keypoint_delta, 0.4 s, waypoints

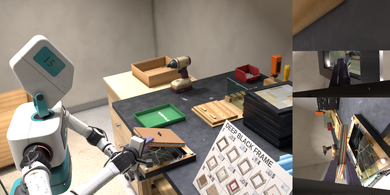R -55 809 1204, 38 28 88, -32 93 -16, 21. L -75 929 1247, 36 -75 -56, -24 -65 72, 0. Base. Camera 1872, -4 45 89, 100 8 0

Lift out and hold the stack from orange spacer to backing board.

R499500500494517498508478505 L493528498515504504513504504 B500500500
